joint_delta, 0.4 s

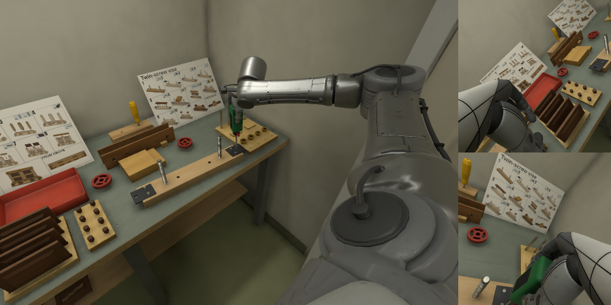R joints 49 85 -58 100 57 -57 66, 668 -559 1026, 0 2 -100, 90 -45 -1, 36, tips 14 24 134, 26 75 136, 7 77 135, -12 73 132. L joints 59 78 -50 135 64 -69 55, 575 238 1117, 0 0 -100, -94 34 0, 8, tips 17 -33 123, 18 -68 123, 6 -47 80, -11 -43 71. Torso joints 769. Base. Head -41 40. Camera 121 -57 1477, 58 -50 -65, -65 -76 0

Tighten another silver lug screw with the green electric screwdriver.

R511513510509518497483485t503535489i497479493m499489497r501495498 L499501500501499501500501t500500500i500500500m500500500r500500500 B500500500 E501500
